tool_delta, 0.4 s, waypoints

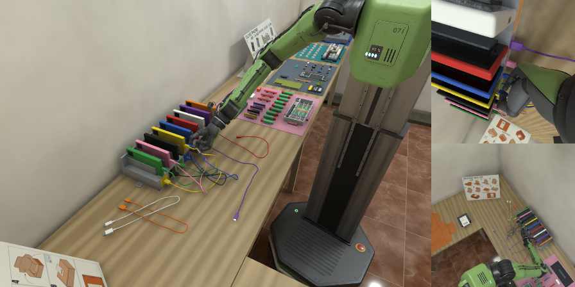R -124 698 850, -78 -4 -62, -3 100 -2, 1, tips 19 36 106, 18 59 108, 7 46 62, -10 43 55. Base. Camera 789, -2 63 78, 100 2 0

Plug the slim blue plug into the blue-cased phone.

R499500502501500500502t500498500i500501500m500500499r500500500 B500500500
